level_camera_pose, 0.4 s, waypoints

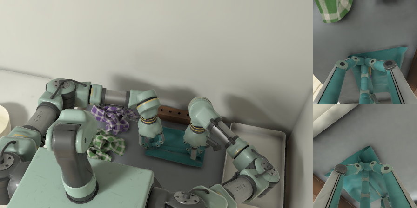R 146 1177 760, -2 100 -7, -96 -4 -27, 0, tips 0 -7 143, 4 1 141, -5 5 143. L -11 1180 809, 7 100 -2, -12 3 99, 1, tips 0 9 143, 8 -4 143, -7 -4 143. Camera 1205, 0 76 65, 100 0 0
R536794440498600493404496473000t500500500i500500500m500500500 L497795452507600498488503599001t500500500i500500500m500500500

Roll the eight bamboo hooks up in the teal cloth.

R536794440498600493404497473016t500518489i479489484m522486481 L497795452507600498488503599017t500482488i474514479m525514480
